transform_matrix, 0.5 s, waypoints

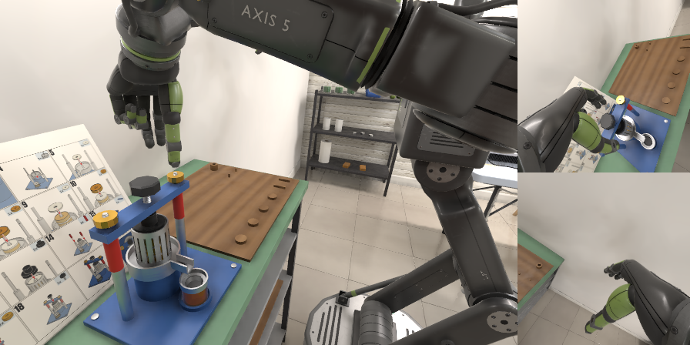R 546 -220 416, 0 0 -100, 100 0 0, 96, tips 15 -12 123, 21 106 124, 4 106 125, -13 107 122, -28 104 102. L 454 516 284, 0 0 -100, -82 57 0, 75, tips 15 -2 124, 24 -92 125, 6 -91 125, -10 -40 66, -22 -39 59. Base. Camera 193 816 416, 32 -85 -41, -93 -37 4
right matrix: 0.000 1.000 -0.002 0.546 1.000 0.000 -0.001 -0.220 -0.001 -0.002 -1.000 0.416; gripper: 0.096; thumb: 0.015 -0.012 0.123; index: 0.021 0.106 0.124; middle: 0.004 0.106 0.125; ring: -0.013 0.107 0.122; little: -0.028 0.104 0.102
left matrix: -0.568 -0.823 -0.003 0.454 -0.823 0.568 0.001 0.516 0.001 0.003 -1.000 0.284; gripper: 0.075; thumb: 0.015 -0.002 0.124; index: 0.024 -0.092 0.125; middle: 0.006 -0.091 0.125; ring: -0.010 -0.040 0.066; little: -0.022 -0.039 0.059
base: 0.000 0.000 0.000

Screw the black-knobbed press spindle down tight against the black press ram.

right matrix: 0.000 1.000 -0.002 0.547 1.000 0.000 -0.001 -0.220 -0.001 -0.002 -1.000 0.415
left matrix: -0.225 -0.974 -0.007 0.409 -0.974 0.225 -0.006 0.502 0.007 0.006 -1.000 0.299; middle: 0.006 -0.092 0.125; little: -0.021 -0.040 0.059
base: 0.000 0.000 -0.001
